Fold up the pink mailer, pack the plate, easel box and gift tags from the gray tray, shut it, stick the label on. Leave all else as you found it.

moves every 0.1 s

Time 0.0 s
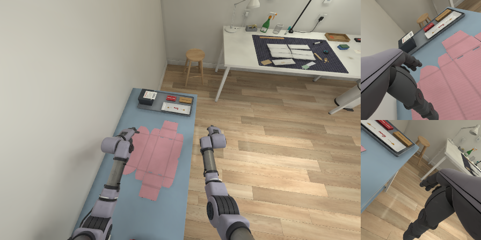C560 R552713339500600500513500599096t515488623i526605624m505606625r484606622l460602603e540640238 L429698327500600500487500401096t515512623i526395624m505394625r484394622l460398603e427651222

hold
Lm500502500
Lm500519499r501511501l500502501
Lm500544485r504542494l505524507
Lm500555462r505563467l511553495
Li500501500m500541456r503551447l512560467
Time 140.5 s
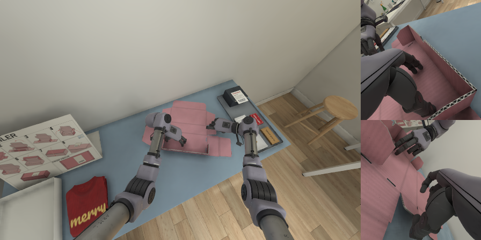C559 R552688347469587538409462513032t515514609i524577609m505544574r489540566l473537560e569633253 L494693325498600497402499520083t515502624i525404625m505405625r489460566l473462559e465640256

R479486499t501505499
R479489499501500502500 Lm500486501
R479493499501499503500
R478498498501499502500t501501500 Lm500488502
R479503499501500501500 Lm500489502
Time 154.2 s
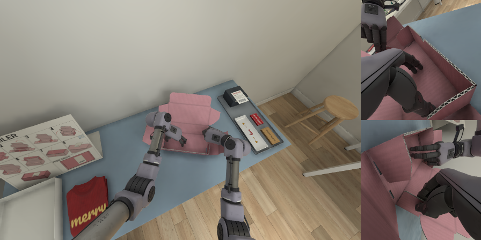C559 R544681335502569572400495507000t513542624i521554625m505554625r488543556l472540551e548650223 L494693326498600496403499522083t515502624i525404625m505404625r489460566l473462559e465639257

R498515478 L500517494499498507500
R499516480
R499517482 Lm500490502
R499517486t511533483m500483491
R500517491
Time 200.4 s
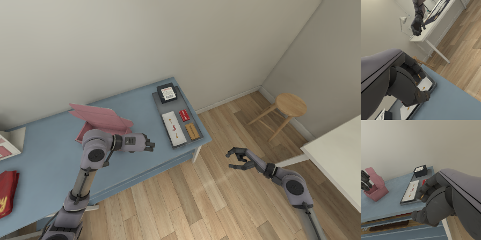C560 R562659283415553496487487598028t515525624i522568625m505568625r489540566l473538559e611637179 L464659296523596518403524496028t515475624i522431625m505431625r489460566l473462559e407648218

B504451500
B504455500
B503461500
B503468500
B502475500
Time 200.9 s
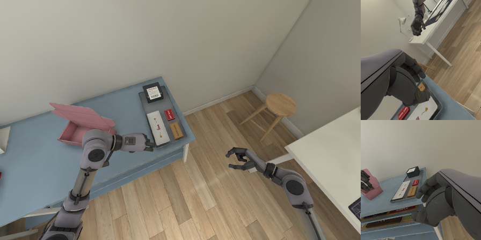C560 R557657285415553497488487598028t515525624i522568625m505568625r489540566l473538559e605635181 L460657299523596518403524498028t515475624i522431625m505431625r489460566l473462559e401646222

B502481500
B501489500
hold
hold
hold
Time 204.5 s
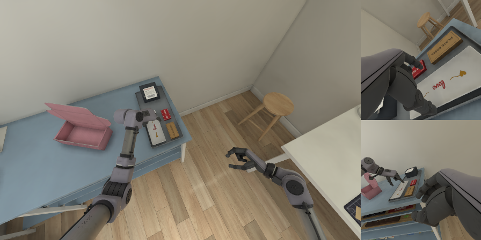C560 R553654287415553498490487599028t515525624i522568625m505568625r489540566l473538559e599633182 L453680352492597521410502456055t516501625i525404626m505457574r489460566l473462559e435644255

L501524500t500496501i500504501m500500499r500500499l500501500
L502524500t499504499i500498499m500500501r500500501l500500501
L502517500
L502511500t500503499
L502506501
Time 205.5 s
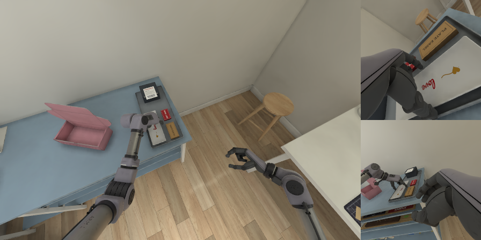C560 R553655287415553498490487599028t515525624i522568625m505568625r489540566l473538559e599633182 L456691353491597521411501455064t515509623i525403626m505457574r489460567l473462560e438644255

L503506500t501495502
L503507500t501493502
Lt501491502
Lt501489503
Lt502487503
Lt502486503
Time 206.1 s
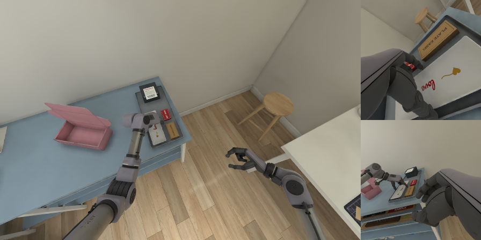C560 R553655287415553498490487599028t515525624i522568625m505568625r489540566l473538559e599633182 L456691353489597520411500454066t514511623i525403626m505457574r489460567l473462560e439643255

Lt502485503
L502504500t502484503
L504503500t502483503
L505504501t503482503
L505505501t503481503
L504505500t503479503
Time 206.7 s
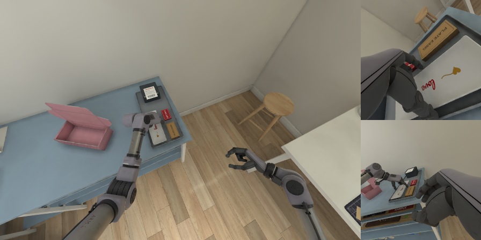C560 R552655287415553498490487599028t515525624i522568625m505568625r489540566l473538559e600633182 L457691354489597520411500455067t515512623i525403626m505457574r489460567l473462560e440643255

L502506499t503477503
Lt503476503
Lt503475503
hold
Lt502475503
L504505500
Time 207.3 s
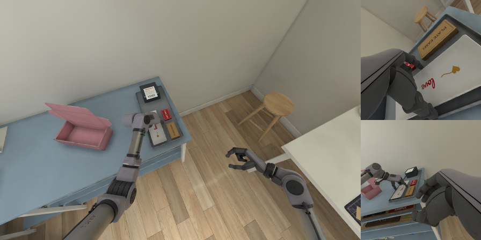C560 R552655287415553498490487599028t515525624i522568625m505568625r489540566l473538559e600633182 L456691353488597520411499454064t515509623i525403626m505457574r489460567l473462560e440643255

L502499500
L500493500t503475503
L498491499t502479502
L498493499t501487501
L499499499t500494500i500503501
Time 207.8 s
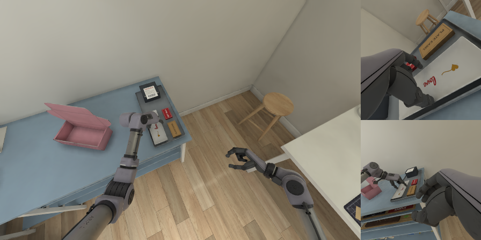C560 R553654287415553498490487599028t515525624i522568625m505568625r489540566l473538559e599633182 L455688353491597521411502455042t517486626i525402625m505457574r489460567l473462560e437644255

L500506499500501499500t499511499
L501508500t499515499
L501507500t499516498
L502504501t499514498
L501505500t499514498
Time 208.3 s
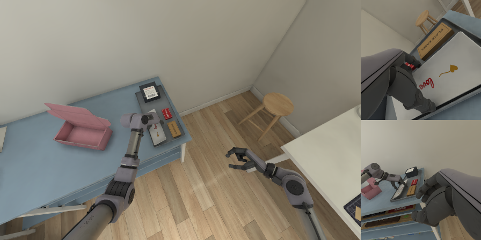C560 R553654287415553498490487599028t515525624i522568625m505568625r489540566l473538559e599633182 L457690353492597521410502456053t515498626i525403626m505457574r489460567l473462560e438644255

L501505500t499513498
L500505500t499513497
L500506500
L500506499t500511496
hold
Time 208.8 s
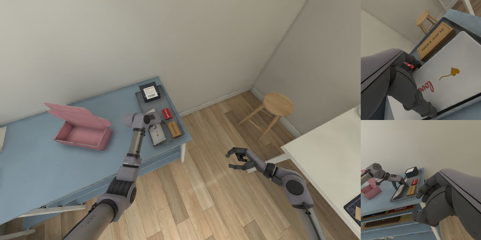C560 R553654287415553498490487599028t515525624i522568625m505568625r489540566l473538559e599633182 L458691354492597521410502456060t514506624i525403626m505457574r489460567l473462560e439643256

L497505498
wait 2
L498503498
L499502498
L500502499t501507499
L500503499t501506499
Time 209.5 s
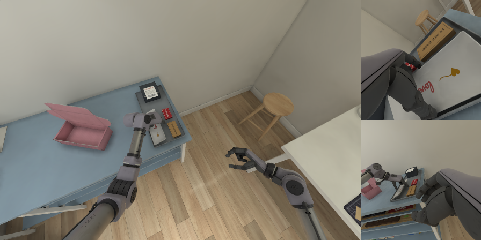C560 R553654287415553498490487599028t515525624i522568625m505568625r489540566l473538559e599633182 L459691354492597521410502456062t514507623i525403626m505457574r489460567l473462560e440643256

L498503498
L496504497t502503499
Lt502502500
hold
Lt502502500
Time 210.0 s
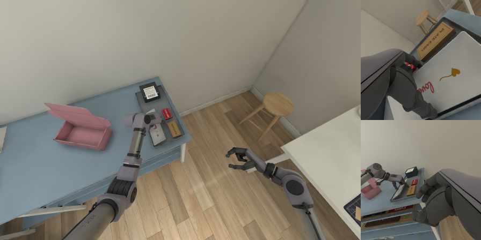C560 R553654287415553498490487599028t515525624i522568625m505568625r489540566l473538559e599633182 L459692354492597521410502456062t514507624i525403626m505457574r489460567l473462560e440643256

hold
L498503498t502502499
L499498499t502502499
L500492500t502501500
L498488500t502501500
L496488499
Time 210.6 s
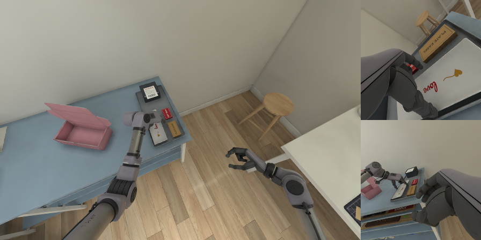C560 R553654287415553498490487599028t515525624i522568625m505568625r489540566l473538559e599633182 L459688354492597521410502456062t516507624i525403626m505457574r489460567l473462560e440643256

L492495497500499500500
L491503497500498500500t499498501
L495507498
L500507500
L502506501t499499500
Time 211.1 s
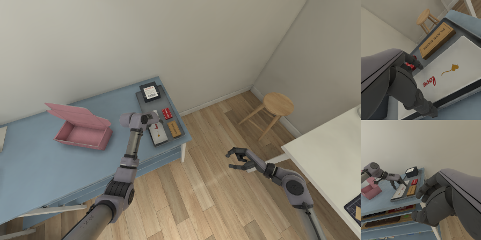C560 R553654287415553498490487599028t515525624i522568625m505568625r489540566l473538559e599633182 L456689353492597521411502454061t516505625i525402626m505457574r489460567l473462560e438644255

L502505501
L502504501
L503504501
L504505501t500497500
L504506501
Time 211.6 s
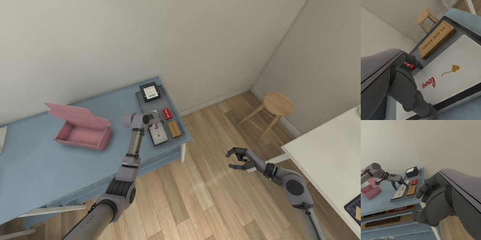C560 R553654287415553498490487599028t515525624i522568625m505568625r489540566l473538559e599633182 L457690354491597521411501454063t515508624i525403626m505457574r489460567l473462560e439643256

L504506500t501494501
L503507500t501492502
Lt501490502
L502506499
Lt502487503
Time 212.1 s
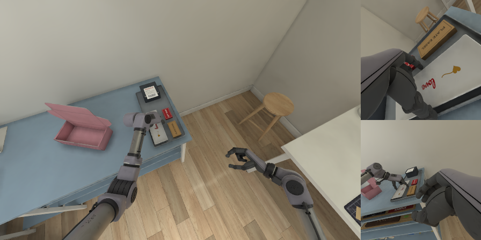C560 R553655287415553498490487599028t515525624i522568625m505568625r489540566l473538559e599633182 L458691355489597520411500454065t513510623i525403626m505457574r489460567l473462560e440643256

Lt503487503
Lt503486503
L503504500t503484503
L505503500t503483503
L505505500t503485502
hold
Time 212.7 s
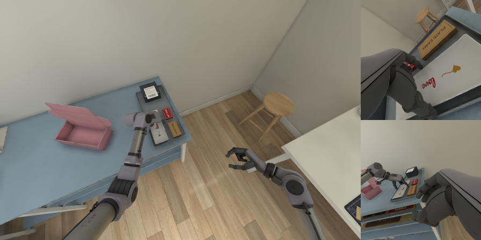C560 R552655287415553498490487599028t515525624i522568625m505568625r489540566l473538559e600633182 L458691355489597520411500454063t514508623i525403626m505457574r489460567l473462560e441642257

L503506499t504483503
L502506498t504482503
Lt504481503
hold
Lt504481503
Lt504481502
L503506499
L501503498501501497500t505481502
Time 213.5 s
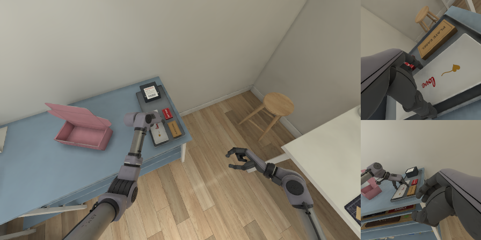C560 R552655287415553498490487599028t515525624i522568625m505568625r489540566l473538559e600633182 L458691355489597520411499454062t514507624i525403626m505457574r489460567l473462560e441643256

L500499496t505481502
L501497497t504482502
L503497499
L504498501501501498500t503489501i500501500
L505499502t502492501
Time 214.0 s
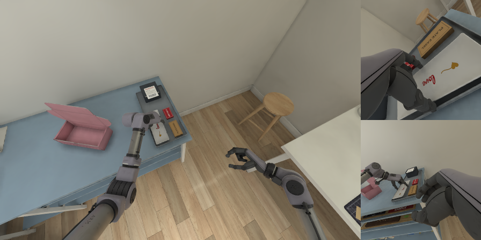C560 R553654287415553498490487599028t515525624i522568625m505568625r489540566l473538559e600633182 L457690354491597521411501455054t517498625i525401626m505457574r489460567l473462560e439643256

L506499502t501493501i500502500
L506500502500500499500t501493501i500502500
L506501502t500493501i500502500
L505503502t500493500
L505505502t499493500
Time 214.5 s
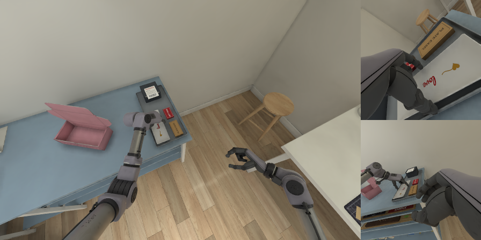C560 R553654287415553498490487599028t515525624i522568625m505568625r489540566l473538559e600633182 L459690355491597521411502455057t517503625i525404626m505457574r489460567l473462560e441643256

L505506501t499493501i500499500
L503507500
L502508500t499490502
hold
Lt499488502
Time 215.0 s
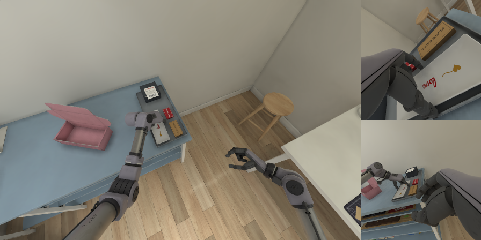C560 R553655287415553498490487599028t515525624i522568625m505568625r489540566l473538559e599633182 L460691355490597520411500454062t516507624i525403626m505457574r489460567l473462560e442642257

Lt499487502
hold
R499501502 Lt499487502
R490506516503499498500 L500503497501500498500
R481511531507498495500 L499500496t499487502
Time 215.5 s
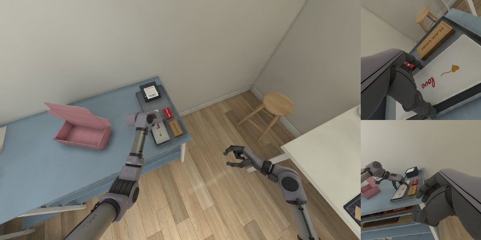C560 R550657292416555499488484598028t515525624i522568625m505568625r489540566l473538559e594637185 L460691354489597520412500453060t513505624i525403626m505457574r489460567l473462560e442643256

R475513538508498495500 L499498498501500497500t501487502
R476513538508498494500 L501497499t502490501
R477513536508498494500 Lt501492501
R476513537508498494500 Lt502494500
R476514538508498494500
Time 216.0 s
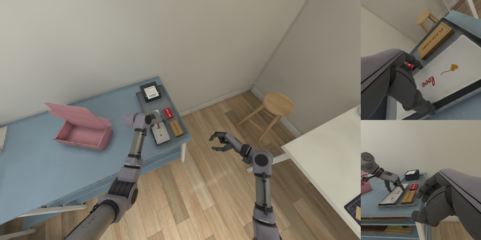C560 R537664313422563504482471594028t515525624i522568625m505568625r489540566l473538559e566650207 L459690354491597521412502453056t513501625i525402625m505457574r489460567l473462560e441643255

R477514538508498494500 Lt502496500
R477514537508498494500 Lt502496501
R477513537508499494500 Lt503497501
R478513536508499494500
R478514536508498494500 Lt503497501
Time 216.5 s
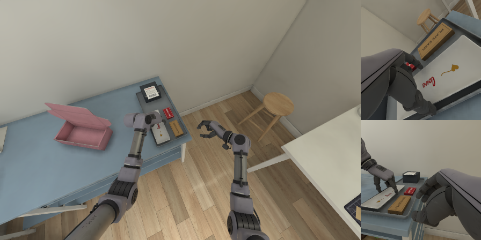C560 R524672334429569511474460588028t515525624i522568625m505568625r489540566l473538559e550648228 L460690354491597521412502453057t515502625i525402625m505457574r489460567l473462560e441643255

R477514536508498494500 Lt502497501
R476514538508499494500 Lt502498500
R476515537508499494500
R478515534507499494500 L501500500t501498500
R480518525505499496500 Lt501499500
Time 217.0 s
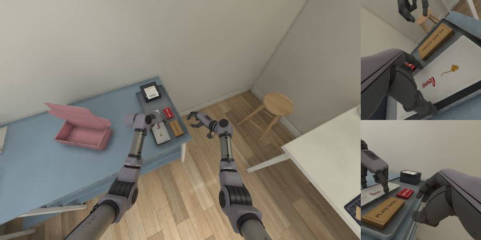C560 R512681354436574518466451580028t515525624i522568625m505568625r489540566l473538559e543637248 L460690354492597521412502453058t516503624i525402625m505457574r489460567l473462560e441643255

R484521514503500498500
R486523506
R488521502 Lt500499500
R490513499
R492505497 Lt499500500
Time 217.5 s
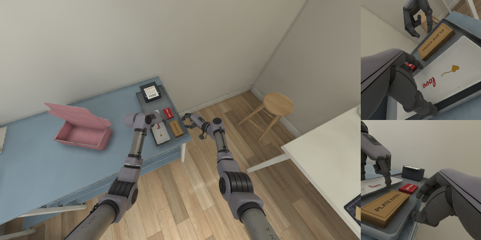C560 R504690356437575520466450579028t515525624i522568625m505568625r489540566l473538559e543628259 L460690354492597521412502453059t516504624i525402625m505457574r489460567l473462560e441643255

R493502496 Lt499499501
R493500497 Lt499498501
R492500497t502500500
R491500496 L498500500
R490501495t505501500 L497500499
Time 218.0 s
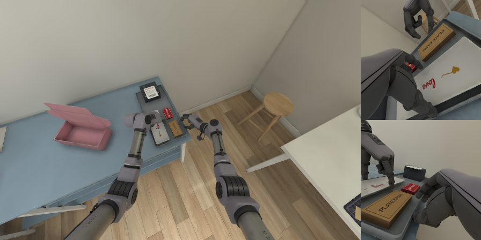C560 R502690355437575520465450579029t511524624i522568625m505568625r489540566l473538559e540630256 L459690354492597521412502453061t515506624i525402625m505457574r489460567l473462560e441643255

R489501495 L497500498
R490501495t506501500 L497500498
R492501496t505502500 L496500499
R493500498t505502500 L497501499
Rt505502500 L498502499
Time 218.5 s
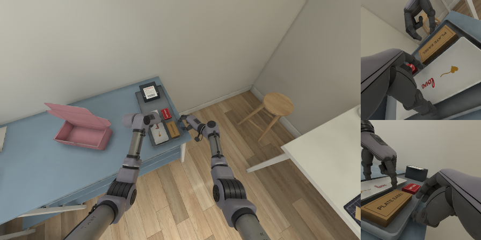C560 R499690354437575520465450579029t515524624i522568625m505568625r489540566l473538559e537632254 L458690353492597521412503453058t515503625i525402625m505457574r489460567l473462560e440644254

R497500499 L498503500
L499504500t501500500
Rt504503500 L499504500t500501499
L499504500t500502499
L499503500
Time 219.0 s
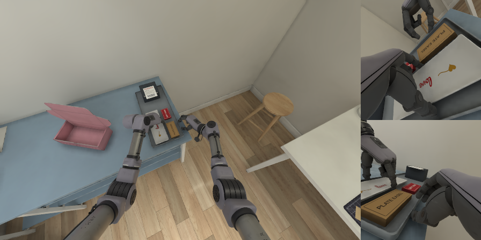C560 R499691353437575520465450579029t516525625i522568625m505568625r489540566l473538559e537632253 L458692353492597521412503453059t515504624i525402625m505457574r489460567l473462560e439644254

L499502500
Rt503503500 L499502500
hold
hold
Rt503504499
hold
Rt502503499
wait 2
L499499500
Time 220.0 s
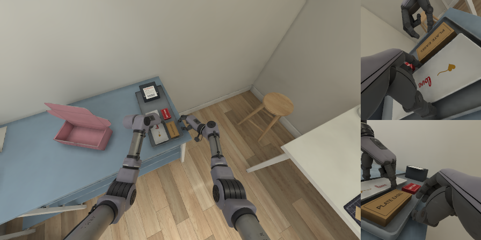C560 R499691353437575520465450579028t516526624i522568625m505568625r489540566l473538559e537632253 L458693353492597521412503453060t515505624i525402625m505457574r489460567l473462560e439644254

hold
L499500500
Rt501502500
R503495500 Lt500495500i500504500
R512487500 Lt500492500i499508500
R521477497500500500500t500499500 Lt500489500i499510500
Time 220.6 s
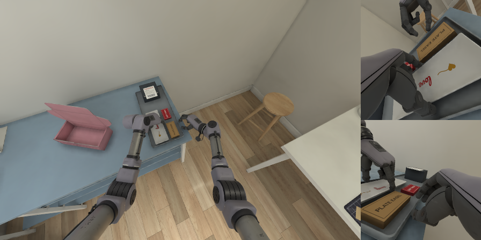C560 R500689353437575520466450580026t516527624i522568625m505568625r489540566l473538559e538634252 L458692353492597521412502453056t515502624i525405625m505457574r489460567l473462560e439644254

R523467493t499498500 Lt500496501i500504501r500500499
R523464488 Lt501487501i499512501m500500498r500500497l500500498
R524466483498500502500t499499500 Lt501477501i498521501m500500497
R526473476495501504500 Lt501474500i498525500m500500497r500500497l500500497
R527482469493502505500 Lt502474499i498525499m500500497r500500497
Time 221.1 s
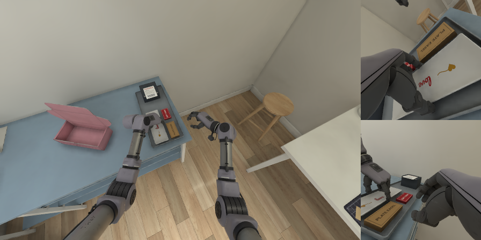C560 R513671347436574519467451581028t516526624i522568625m505568625r489540566l473538559e540643239 L458692353492597521412503453052t514499624i525407626m505456572r489460564l473462558e439644254

R527489464492502506500 Lm500500497r500500497l500500498
R527491462491502507500 Lt504475499m500500497r500500497l500500498
R526491464491502507500 Lm500500497r500500497l500500498
R527490463491502507500
R527491463491501506500 Lm500500497r500499497l500499498
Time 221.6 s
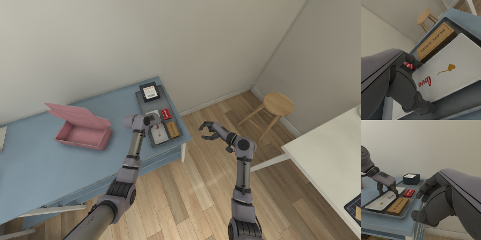C560 R528664324428568510477462590028t515526624i522568625m505568625r489540566l473538559e552650220 L458692353492597521412503453051t514499624i525407625m505456567r489460559l473462555e439644254

R526491463491501506500
R526491463491502507500 Lm500500497l500499498
R526491464491502507500 Lr500499499l500499498
R527491463491502506500
R528491463491502506500 Lm500499499r500498499
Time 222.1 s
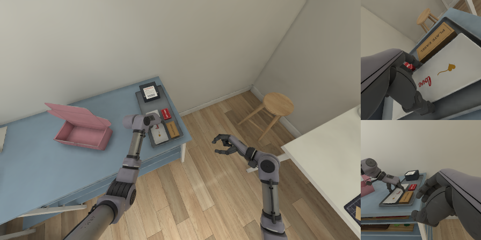C560 R542659303421561502484476596028t515526624i522568625m505568625r489540566l473538559e574649199 L458692353492597521412503453051t514499624i525408625m505456564r488458556l472460552e439644254

R527491463491502507500
R527491463492502507500
R520493472493502505500
R509497487
hold
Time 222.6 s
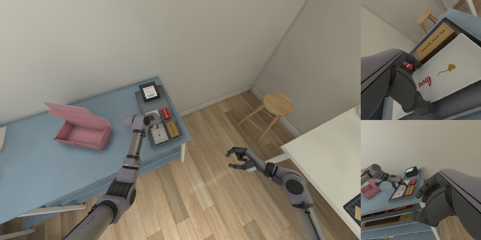C560 R553654287415553498490487599028t515526624i522568625m505568625r489540566l473538559e599633182 L458692353492597521412503453052t514499624i525408625m505455563r488457556l472460551e439644254

R499500501
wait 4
L501500500
Lt505474499l500499499
hold
hold
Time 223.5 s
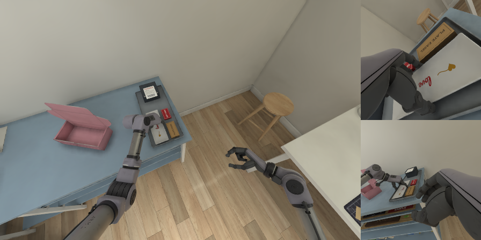C560 R553654287415553498489487599028t515526624i522568625m505568625r489540566l473538559e599633183 L458692353492597521412503453052t515499624i525408625m505455563r488457556l472460551e439644254

L500498500
L500495499
L500491500t502474499
L500489501
L500486501
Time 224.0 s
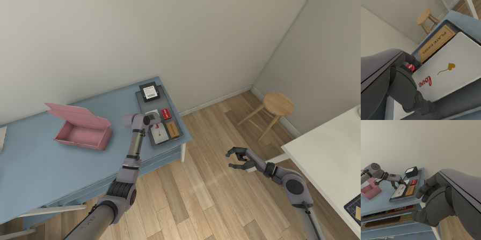C560 R553654287415553498489487599028t515526624i522568625m505568625r489540566l473538559e599633183 L458690353492597521412502453052t516499624i525408625m505455563r488457556l472459551e440644254

L500481500
L500467500
L498456499
L492460489500495500500
L484470477500490500500
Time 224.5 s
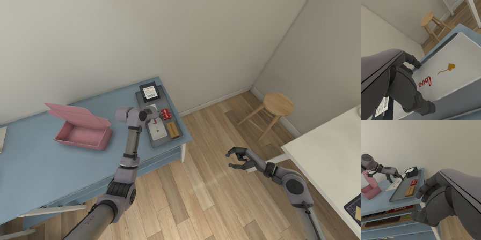C560 R553654288415553498489487599028t515526624i522568625m505568625r489540566l473538559e599633183 L456672351491597521413503451052t515499624i525408625m505455563r488457556l472459551e439644254

L477485465499487500500
L473494461499485500500
L472498460500484500500
L472499459500483500500
L472499460499483500500
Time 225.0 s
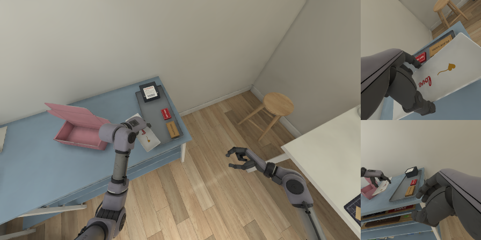C560 R553654287415553498489487599028t515526624i522568625m505568625r489540566l473538559e599633183 L442668330486597518431503428052t515499624i525408625m505455563r488457556l472459551e429652232

L470499462499483500500
L466499468500483501500
L463499475500484501500
L458499486499487500500
L451499495500490500500
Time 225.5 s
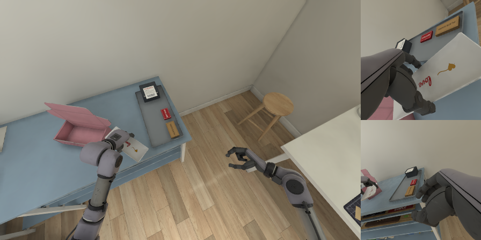C560 R553654287415553498489487599028t515526624i522568625m505568625r489540566l473538559e599633183 L422668315481597512455502410052t515499624i525408625m505455563r488457556l472459551e407649214

L448499504500492500500
L450499510500492500500
L452499514500492500500
L452500514500493500500
L451499514500493500500
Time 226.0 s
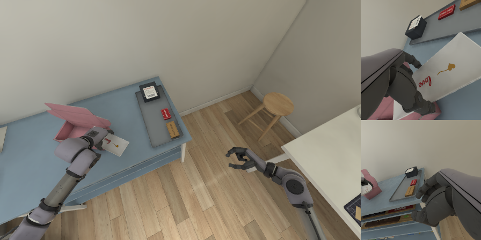C560 R553654287415553498489487599028t515526624i522568625m505568625r489540566l473538559e599633183 L395668320480598509469502405052t515499624i525408625m505455563r488457556l472459551e372626215

L450499514500493500500
L452499514500493501500
L451500514500493501500
L451499514501493500500
L451498514501493501500
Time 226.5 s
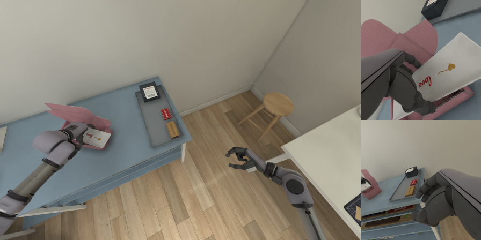C560 R553654287415553498489487599028t515526624i522568625m505568625r489540566l473538559e599633183 L367668328479598506482502402052t515499624i525408625m505455563r488457556l472459551e360610221

L450499514500492501500
L455500513500493500500
L473500508500496500500
hold
L501500500
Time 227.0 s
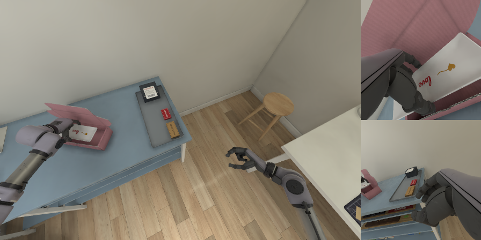C560 R553654287415553498489487599028t515526624i522568625m505568625r489540566l473538559e599633183 L349667333479598504492502400052t515499624i525408625m505455563r488457556l472459551e361610227

hold
hold
hold
L500508506
L501517512
